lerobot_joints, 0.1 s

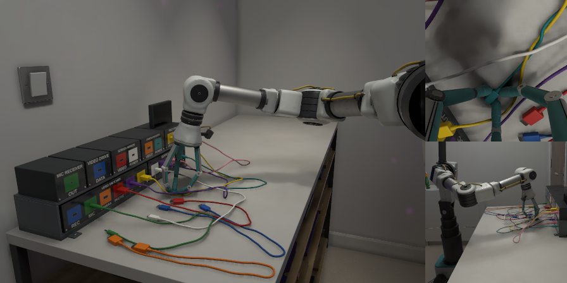R joints 76 53 -61 89 -106 88 85, 650 -261 11, 23 9 -97, -59 81 -7, 14, tips 0 -14 200, 9 7 197, -13 8 200. Torso joints 246. Base. Camera 199 549 393, 37 -89 -25, -93 -38 -1
{"j1.pos": 76.2, "j2.pos": 53.3, "j3.pos": -60.5, "j4.pos": 89.0, "j5.pos": -105.9, "j6.pos": 87.6, "j7.pos": 84.5, "grip.pos": 8, "thumb_x.pos": 0.0, "thumb_y.pos": -14.2, "thumb_z.pos": 199.9, "index_x.pos": 8.8, "index_y.pos": 6.8, "index_z.pos": 197.0, "middle_x.pos": -13.2, "middle_y.pos": 8.0, "middle_z.pos": 199.8, "t1.pos": 246.1, "forward.pos": 0.0, "left.pos": 0.0, "turn_left.pos": 0.0}

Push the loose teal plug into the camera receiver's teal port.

{"j1.pos": 75.7, "j2.pos": 53.1, "j3.pos": -60.8, "j4.pos": 88.5, "j5.pos": -106.1, "j6.pos": 87.0, "j7.pos": 84.1, "grip.pos": 7, "thumb_x.pos": 0.0, "thumb_y.pos": -13.8, "thumb_z.pos": 199.8, "index_x.pos": 9.8, "index_y.pos": 5.3, "index_z.pos": 199.9, "middle_x.pos": -13.2, "middle_y.pos": 7.0, "middle_z.pos": 199.8, "t1.pos": 245.4, "forward.pos": -0.1, "left.pos": 0.0, "turn_left.pos": 0.0}
